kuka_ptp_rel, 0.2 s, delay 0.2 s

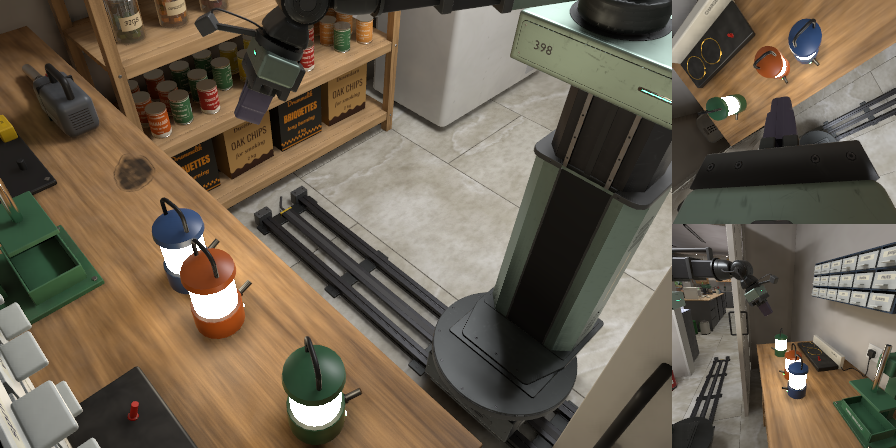R joints 25 72 72 7 -60 0, 633 -254 1270, 50 -12 -86, -43 -90 -12, 0. Torso joints 957. Camera 1003 357 1751, -46 -52 -72, -75 67 -1

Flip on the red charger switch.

PTP_REL {A1 -1.33, A2 7.4, A3 7.3, A4 -0.49, A5 0.57, A6 -6.48}
GRIP(0.2)
SET_torso({t1 0.9})
